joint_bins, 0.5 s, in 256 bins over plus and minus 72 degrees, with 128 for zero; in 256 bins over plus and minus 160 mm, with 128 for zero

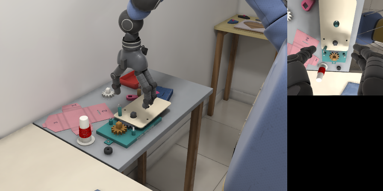R joints 133 13 -110 121 -61 31 20, 550 71 125, 0 -2 -100, -100 2 0, 112, tips 0 -71 177, 15 65 178, -15 64 178. Torso joints 443. Camera -22 822 653, 50 -71 -49, -82 -58 1

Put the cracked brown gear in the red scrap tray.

123 117 130 119 130 126 132 127 128 139 128 128 113 128 128 113 128 129
